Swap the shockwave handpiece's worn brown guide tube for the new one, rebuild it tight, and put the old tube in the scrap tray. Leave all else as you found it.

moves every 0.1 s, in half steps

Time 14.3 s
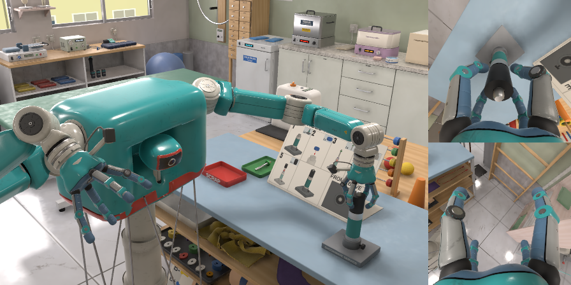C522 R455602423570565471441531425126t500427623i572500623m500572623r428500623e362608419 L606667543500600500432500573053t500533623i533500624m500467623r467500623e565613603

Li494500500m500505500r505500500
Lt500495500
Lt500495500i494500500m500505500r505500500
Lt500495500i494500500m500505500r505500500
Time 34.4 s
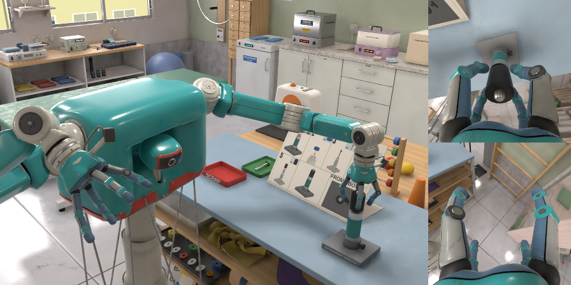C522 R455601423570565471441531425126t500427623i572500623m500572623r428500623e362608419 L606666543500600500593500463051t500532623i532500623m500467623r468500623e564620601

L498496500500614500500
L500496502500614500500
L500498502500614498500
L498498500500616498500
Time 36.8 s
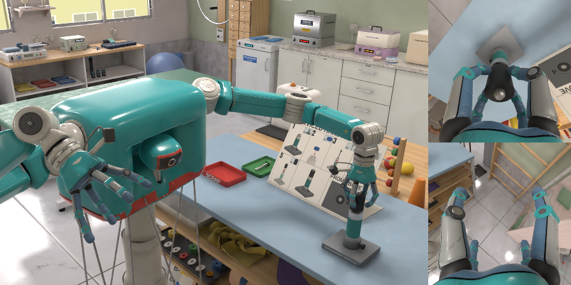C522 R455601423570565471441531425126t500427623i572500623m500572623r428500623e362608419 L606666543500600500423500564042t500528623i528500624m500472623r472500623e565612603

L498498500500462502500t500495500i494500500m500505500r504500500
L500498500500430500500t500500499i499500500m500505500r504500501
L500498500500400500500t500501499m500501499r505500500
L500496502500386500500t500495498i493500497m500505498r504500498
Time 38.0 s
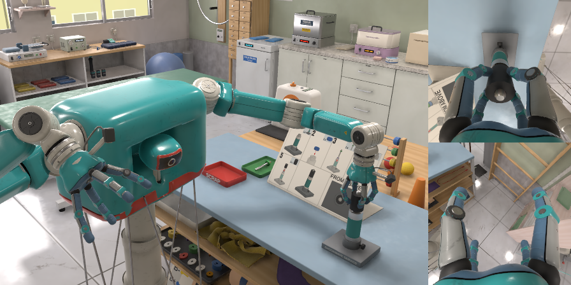C522 R455601423570565471441531425126t500427623i572500623m500572623r428500623e362608419 L606666543500600500509500400036t500525623i524500623m500476623r475500623e564616602

L500496500500384500500t500484493i478501490m500520491r520501491
L500496500500384500500i478501490r520501490
L500496500500384500500i478501490r520501490
L500496500500384500500i478501490r520501490e496518493
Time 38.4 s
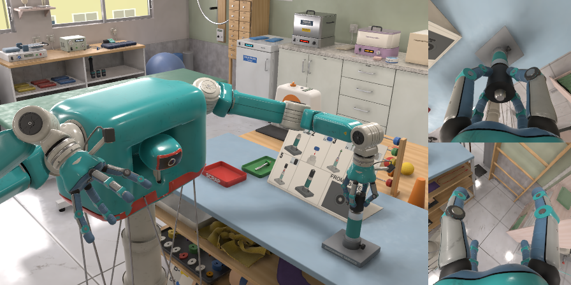C522 R455601423570565471441531425126t500427623i572500623m500572623r428500623e362608419 L606666543500600500583500444035t500525623i524500623m500476623r475500622e564618602

L500496500500382500500
L500496500500382502500i478501490r520501491
L500496502500384502500
L500496502500384500500i478501490r520501491
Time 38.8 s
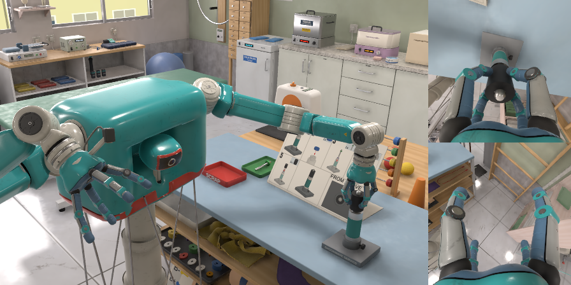C522 R455601423570565471441531425126t500427623i572500623m500572623r428500623e362608419 L606666543500600500596500528035t500525623i524500623m500476623r475500622e563621601

L500498502500384500500i478501490r520501490
L500498502500382500500i478501490r520501490
L500498502500382500500i478501490r520501490
L500498502500384500500i478501490r520501491e494520491
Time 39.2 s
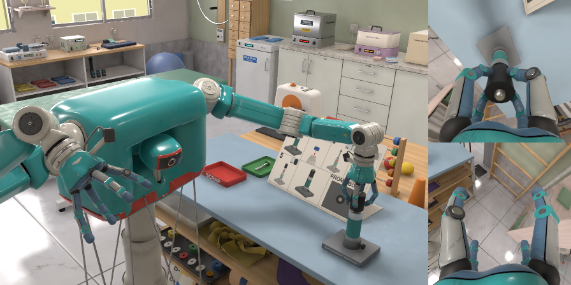C522 R455601423570565471441531425126t500427623i572500623m500572623r428500623e362608419 L606666543500600500539500592035t500525623i524500623m500476623r476500622e562624600

L500498502500388500500i478502490r520502491
L500498502500406502500i478502490r520502491
L498498502500428500500t500486494i480502491m500518492r518502492
L498498502500460500500t500484493i478502490m500520491r520502491
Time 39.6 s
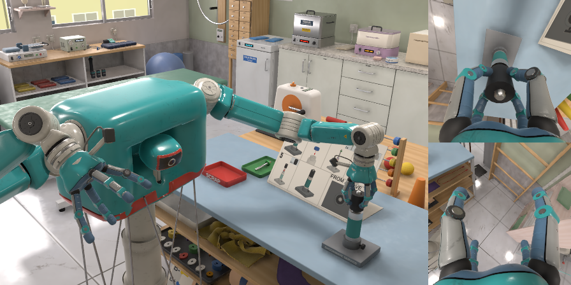C522 R455602423570565471441531425126t500427623i572500623m500572623r428500623e362608419 L606666543500600500477500597035t500525623i524500623m500476623r476500622e561627598

Lt500486494i481502492m500517493r517502492
Lt500488495i483502493m500515494r515502494
Lt500486494i481502492m500517493r517502492
Lt500489496i485501494m500514495r514501494
L498498502500502500500t500496499i495501499m500505499r505501499
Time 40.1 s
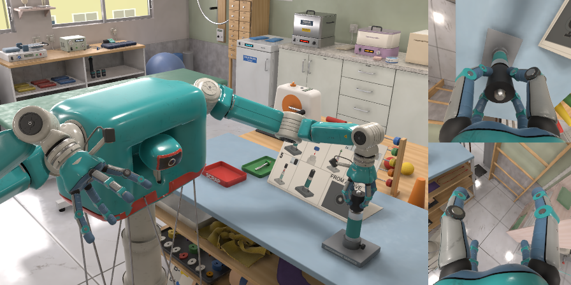C522 R455602423570565471441531425126t500427623i572500623m500572623r428500623e362608419 L606666543500600500475500597036t500525623i524500623m500476623r475500622e561627598

L498498502500508500500t500501500i501500500m500499500r499500500
L500498502500524500500t500502500i502500500m500498500r498500500
L500498502500546498500t500503500i503500500m500497500r497500500
L498498502500578498500t500504500i504500500m500496500r496500500
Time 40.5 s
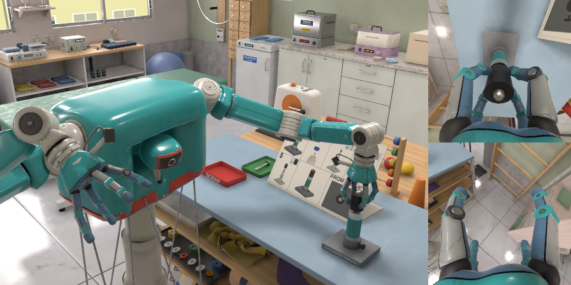C522 R455601423570565471441531425126t500427623i572500623m500572623r428500623e362608419 L606666543500600500501500600041t500528623i528500624m500473623r473500623e562626598

L498496500500602500500t500505500i506500499m500494500r495500500
L500496500500612500500m500494500
L500496500498612500500i503500500m500496500r497500500
L498496500498614500500m500499500
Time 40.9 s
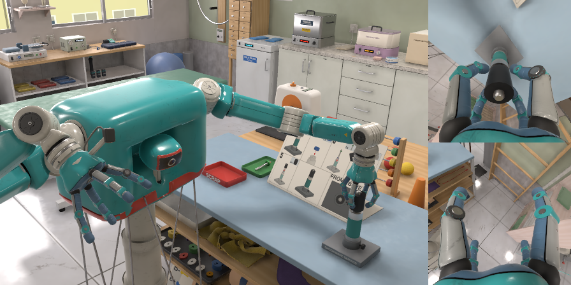C522 R455601423570565471441531425126t500427623i572500623m500572623r428500623e362608419 L606666543500600500576500566051t500532623i533500623m500467623r469500623e563623600

L498496500500614498500e503492503
L500496500500614498500
L500498500500614500500
L500498500500612500500
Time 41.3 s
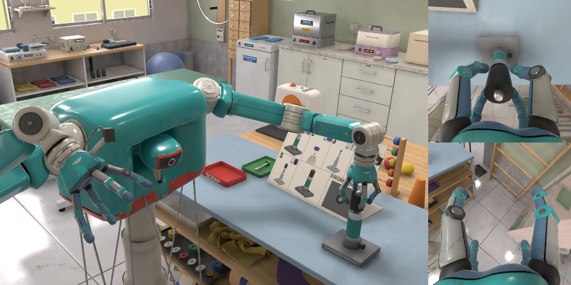C522 R455601423570565471441531425126t500427623i572500623m500572623r428500623e362608419 L606666543500600500600500495051t500532623i533500623m500467623r468500623e564620601

L498498500500612498500
L498496500500614498500
L498496502500614500500
L500496502500614500500
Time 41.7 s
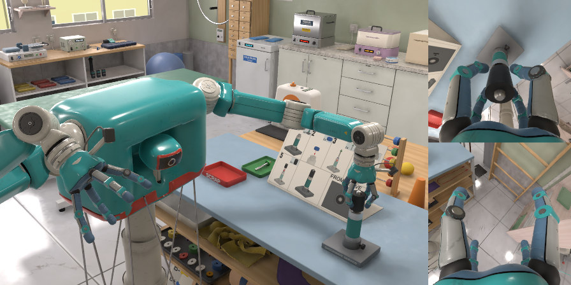C522 R455601423570565471441531425126t500427623i572500623m500572623r428500623e362608419 L606666543500600500553500415051t500532623i533500623m500467623r468500623e564617602

L500496500500614500500e500494502
L498498500500614500500
L498498500500614500500
L500496502500614500500
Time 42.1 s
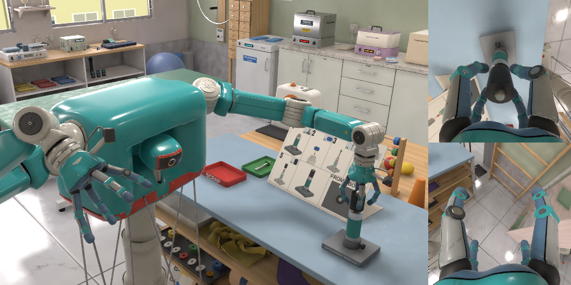C522 R455601423570565471441531425126t500427623i572500623m500572623r428500623e362608419 L606666543500600501470501405051t500532623i533500623m500467623r468500623e565615602

L498496502500614500500
L498496500498614500500
L500498500498614500500
L500498500500612498500
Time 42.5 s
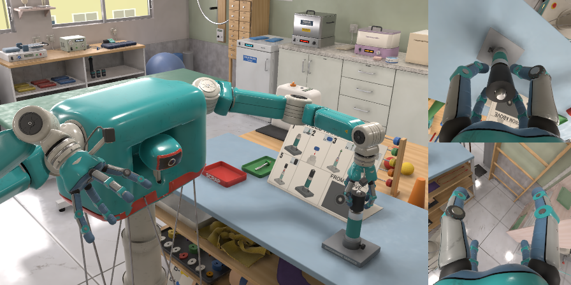C522 R455601423570565471441531425126t500427623i572500623m500572623r428500623e362608419 L606666543500600500408500461051t500532623i533500623m500467623r468500623e565613603

L498498500500610498500
L498496500500594500500
L500496502500570500500
L500496502500540500500
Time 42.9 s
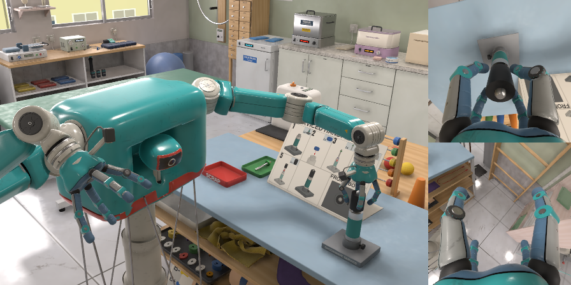C522 R455601423570565471441531425126t500427623i572500623m500572623r428500623e362608419 L606666543500600500403500523051t500532623i533500623m500467623r468500623e565612603

hold
L498498500
hold
Lt500496500i495500500m500504500r503500500
L498498500500498500500t500495500m500505500r504500500
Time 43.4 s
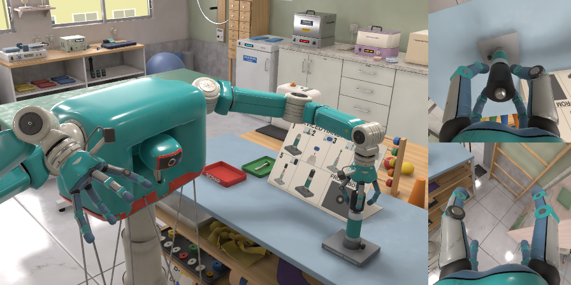C522 R455601423570565471441531425126t500427623i572500623m500572623r428500623e362608419 L606666543500600500403500525048t500530623i531500623m500469623r469500623e565611603

L498498500500494500500t500495500i494500500m500505500e498508500
L498498502500480500500t500495500i494500500m500505500r504500501e498510500
L500498502500462500500t500495500i494500500m500505500r504500501
L500496500500430500500t500500499i499500500m500505500r504500500
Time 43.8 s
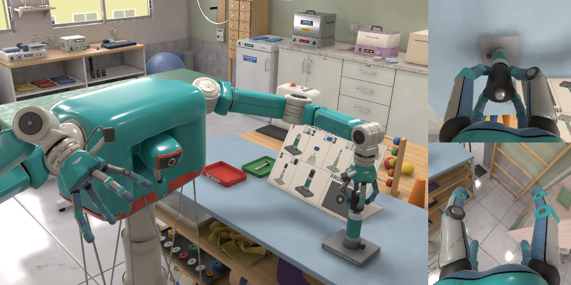C522 R455601423570565471441531425126t500427623i572500623m500572623r428500623e362608419 L606666543500600500400500503039t500527624i526500624m500474623r473500624e565613603

L500496500500402500500t500501500m500505500r506500500
L500498500500390500500t500498499i497500499m500502499r502500499
L498498500500388500500t500490498i488500496m500508497r510500497
L498498500500386500500t500485495i482500493m500514494r516500493
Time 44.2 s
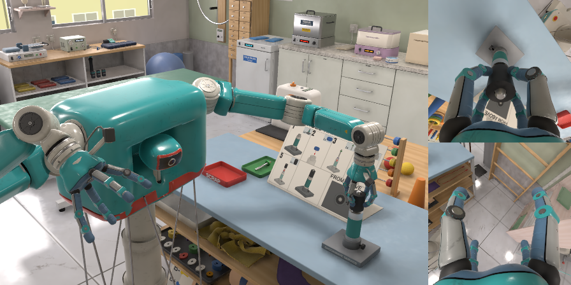C522 R455601423570565471441531425126t500427623i572500623m500572623r428500623e362608419 L606666543500600500430500428037t500526624i525500623m500476623r474500624e565614603

L498498500500386500500m500515494r517500493
L500498500500386500500
L500498500500386500500m500515493e497518495
L500498500500386500500t500487495i483500493m500516493r518500493
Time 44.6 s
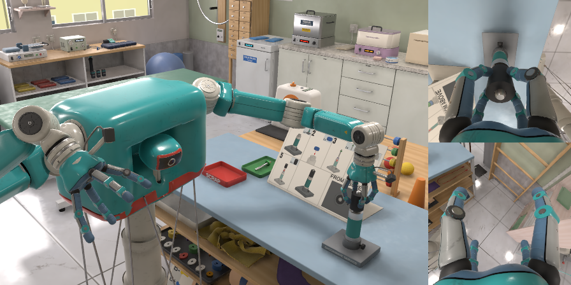C522 R455601423570565471441531425126t500427623i572500623m500572623r428500623e362608419 L606666543500600500509500400036t500525623i524500623m500476623r475500623e564616602

L500498500500388500500t500485494i481501492m500518492r520501491
L500498500500386500500t500484493i479501490m500520491r522501490
L500498500500386500500m500521490r522501489
L500498500500386500500t500484493i479501490
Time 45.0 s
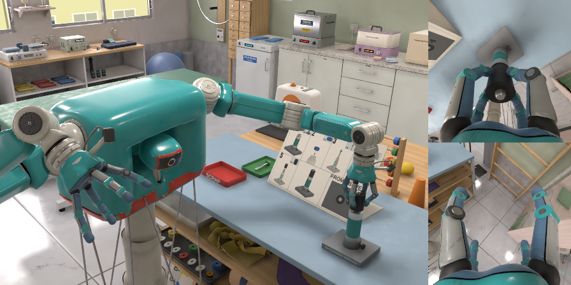C522 R455601423570565471441531425126t500427623i572500623m500572623r428500623e362608419 L606666543500600500582500442035t500525623i524500623m500476623r475500623e564618602

L502498500500388500500i479501490r522501490
L502498500500388500500
L502498500500386500500
L502498500500386500500e496518491
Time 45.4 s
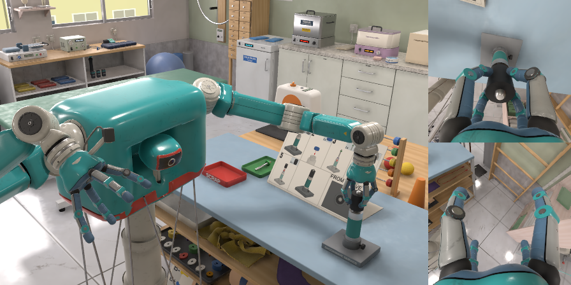C522 R455601423570565471441531425126t500427623i572500623m500572623r428500623e362608419 L606666543500600500599500514035t500525623i524500623m500476623r475500623e564620601

L502498500500386500500
L502498502500386500500
L502498502500390500500
L500498502500406500500
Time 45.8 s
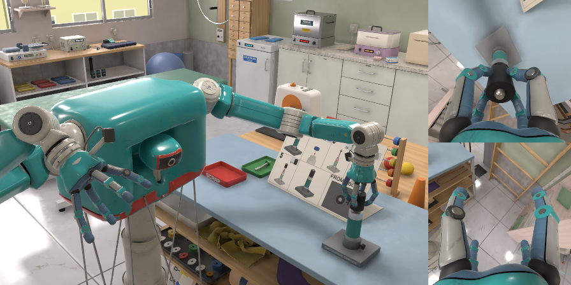C522 R455601423570565471441531425126t500427623i572500623m500572623r428500623e362608419 L606666543500600500547500588035t500525623i524500623m500476623r475500623e563623600

L500498502500428500500
L500498502500460500500
hold
hold
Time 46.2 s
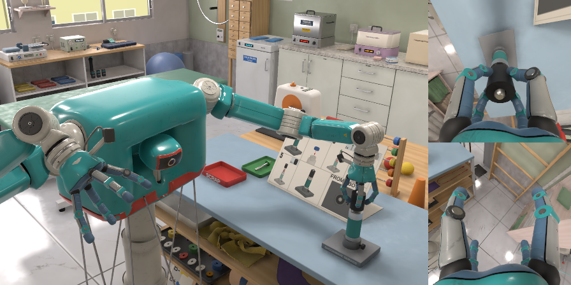C522 R455601423570565471441531425126t500427623i572500623m500572623r428500623e362608419 L606666543500600500524500597035t500525623i524500623m500476623r475500623e562625599

hold
L500494502
L500492502
L500488502
L500488502
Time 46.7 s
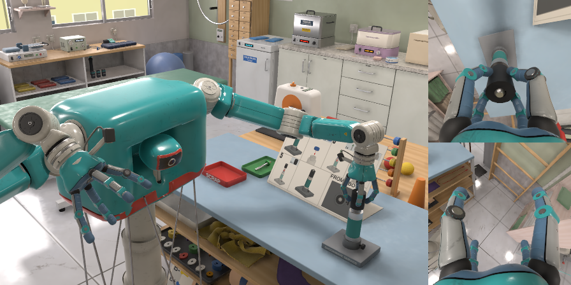C522 R455601423570565471441531425126t500427623i572500623m500572623r428500623e362608419 L606665543500600500524500597035t500525623i524500623m500476623r475500623e562624599

hold
hold
Li479501490r522501490
Li479501490r522501490
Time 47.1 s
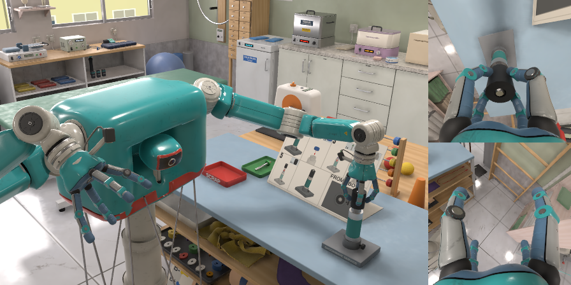C522 R455601423570565471441531425126t500427623i572500623m500572623r428500623e362608419 L606664543500600500524500597035t500525623i524500623m500476623r475500623e562624599

L498494500i479501490r522501490
L498476500i479501490r522501490
L498456500i479501490r522501490e509470504
L498436500i479501490r522501490e514448507
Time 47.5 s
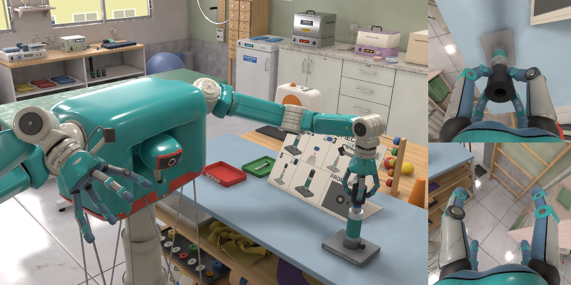C522 R455602423570565471441531425126t500427623i572500623m500572623r428500623e362608419 L606658543500600500524500597035t500525623i524500623m500476623r475500623e563621600

L492424502i479501490r522501490e513438514
L460436505i479501490r522501490e509446531
L426460508i479501490r522501490e502452555
L404480510i479501490r522501490e496470558
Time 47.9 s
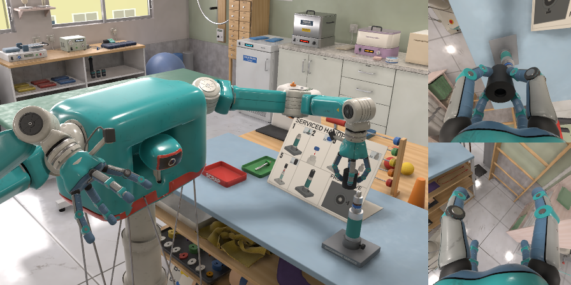C522 R455602423570565471441531425126t500427623i572500623m500572623r428500623e362608419 L595647544501600500524499597035t500525623i524500623m500476623r475500623e565608607

L396494510i479501490r522501490e492494549
L398506510i479501490r522501490e492504539
L404516509i479501490r522501490
L418532508i479502490r522502490
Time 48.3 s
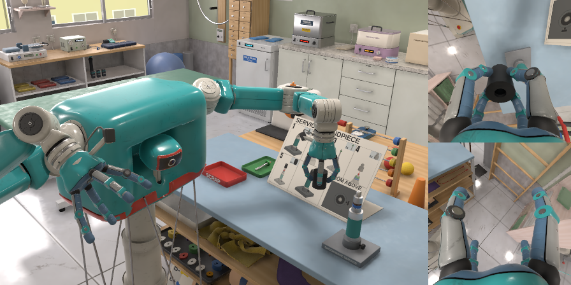C522 R455602423570565471441531425126t500427623i572500623m500572623r428500623e362608419 L574650546501600500524500597035t500525623i524500623m500476623r475500623e564608616

L438548505i479502490r522502490
L460560505i479502490m499521490r522502490
L478564503i479502490m499521490r522502490
L490564502i479502490m499521490r522502490
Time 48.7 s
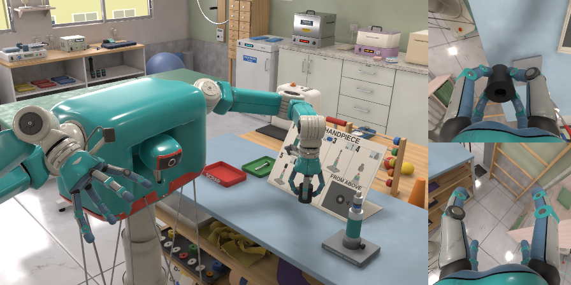C522 R455601423570565471441531425126t500427623i572500623m500572623r428500623e362608419 L566663547500600500524500597035t500525623i524500623m500476623r475500623e562615619

L496564501i479502490m499521490r522502490
L500562500i479502490m499521490r522502490e488544501
L500562500i479502490m499521490r522502490
L500562500i479502490m499521490r522502490
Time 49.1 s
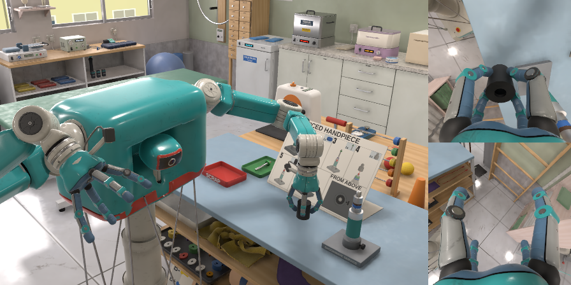C522 R455601423570565471441531425126t500427623i572500623m500572623r428500623e362608419 L566678547500600500524500597035t500525623i524500623m500476623r475500623e559623619

L500562502i479502491m499521490r522502490
L498562502i479502491m499521490r522502490
L498562500i479502491m499521490r522502490
L500562500i479502490m499521490r522502490
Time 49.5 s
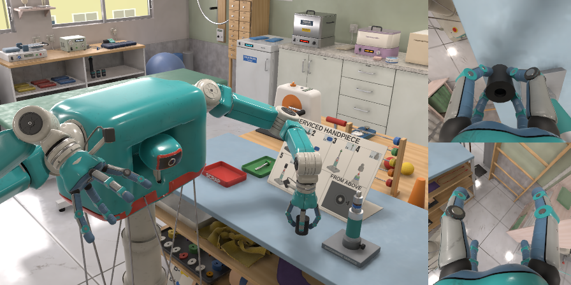C522 R455601423570565471441531425126t500427623i572500623m500572623r428500623e362608419 L566692547500600500525500597035t500525623i524500623m500476623r475500623e557630618

L500560502i479502490m499521490r522502490
L498552500i479502490m499521490r522502490
L498544500i479502490m499521490r522502490
L498524500i479502490m499521490r522502490
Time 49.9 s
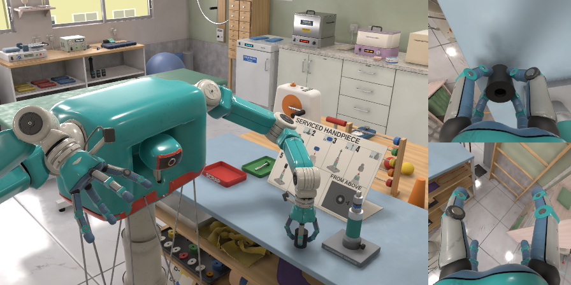C522 R455601423570565471441531425126t500427623i572500623m500572623r428500623e362608419 L566703547499600500525500597035t500525623i524500623m500476623r475500623e555636617

Li479502490m499521490r522502490
Li479502490m499521490r522502490
Li479502490m499521490r522502490
Li479502490m499521490r522502490
L500502502i479502490m499521490r522502490
L502506502i479502490m499521490r522502490
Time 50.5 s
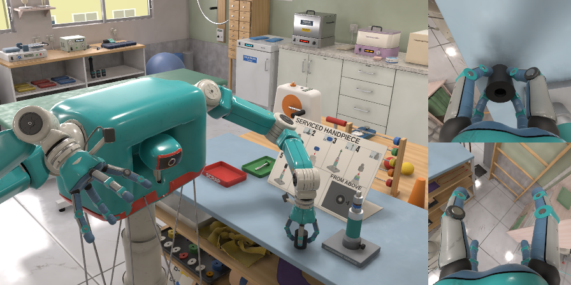C522 R455601423570565471441531425126t500427623i572500623m500572623r428500623e362608419 L566704547500600500524500597035t500525623i524500623m500476623r475500623e554636617

L500508500i479502490m499521490r522502490
L500508500i479502490m499521490r522502490
L498508500i479502490m499521490r522502490
L498496500i479502490m499521490r521502490 B500500500
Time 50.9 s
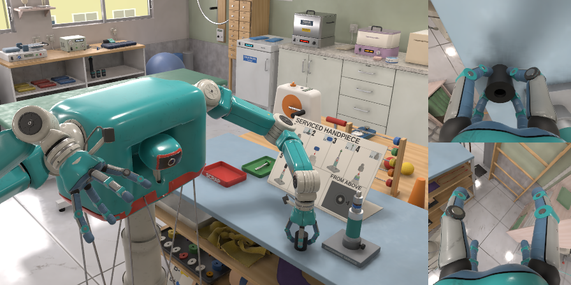C522 R455601423570565471441531425126t500427623i572500623m500572623r428500623e362608419 L566705547500600500524500597035t500525623i524500623m500476623r476500623e554637617

Li479502491m499521490r521502490
Li479502491m499521490r522502490
Li479502491m499521490r522502490
Li479502490m499521490r522502490
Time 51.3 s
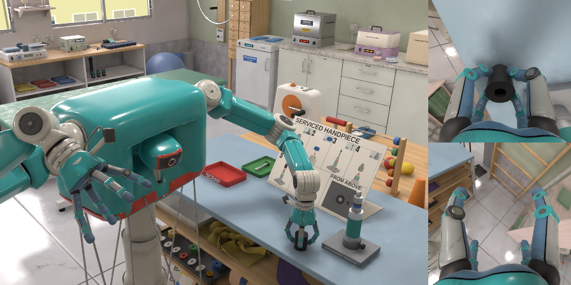C522 R455602423570565471441531425126t500427623i572500623m500572623r428500623e362608419 L566705547500600500524500597035t500525623i524500623m500476623r476500623e554637617

L500498502i479502490m499521490r521502490
Lt500489496i485502494m499515494r516502494
L500498502500502500500t500497499i495500499m500505499r505500499
Lt500501500i501500500m500499500r499500500
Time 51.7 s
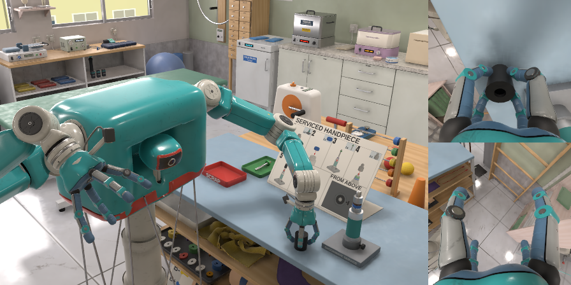C522 R455601423570565471441531425126t500427623i572500623m500572623r428500623e362608419 L566705547500600500525500597036t500525623i525500624m500476623r475500623e554637617

L500498500500502500500t500502500i502500500m500498500r498500500
Lt500503500i503500500m500497500r497500500
Lt500504500i505500500m500496500r496500500
L498494500t500507500i508500500m500493500r493500500
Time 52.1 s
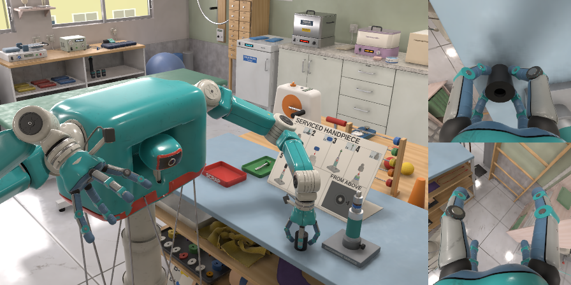C522 R455601423570565471441531425126t500427623i572500623m500572623r428500623e362608419 L566705547500600500526500597044t500529623i528500624m500472623r471500623e554637617

L498478500500498500500t500505500i506500500r495500500
L498456500500496498500
L498436500
L500422502
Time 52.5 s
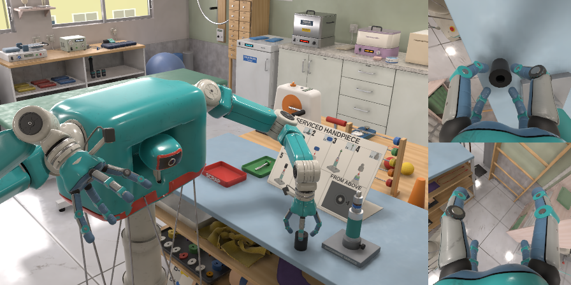C522 R455601423570565471441531425126t500427623i572500623m500572623r428500623e362608419 L566695547501600500524500597053t500533623i533500624m500467623r467500623e556633618

L500416500
L498414500
L498414500
L498412500
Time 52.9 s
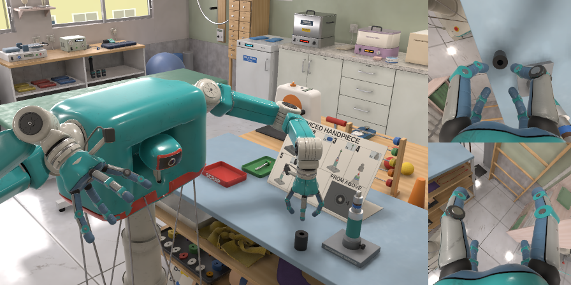C522 R455601423570565471441531425126t500427623i572500623m500572623r428500623e362608419 L566676547501600500524500597053t500533623i533500624m500467623r467500623e559625619

L500412500
L504412499500500502500
L516414499
L534422497
